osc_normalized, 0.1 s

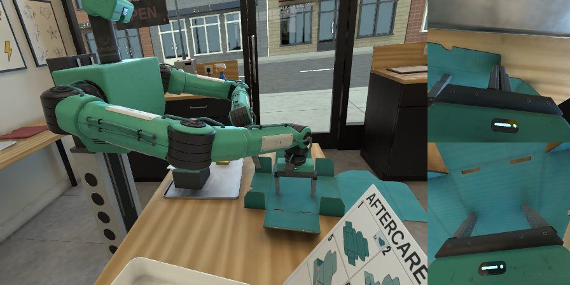R 675 -5 15, 0 0 -100, -100 -3 0, 100. L 528 133 39, 28 0 -96, -3 100 0, 3. Base. Camera 699 -760 525, -34 86 -38, 94 32 -11

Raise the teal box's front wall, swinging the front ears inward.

[0.000, 0.000, 0.000, 0.000, 0.000, 0.000, -0.82, 0.000, 0.000, 0.000, 0.000, 0.000, 0.000, 0.99, 0.000, 0.000, 0.000]
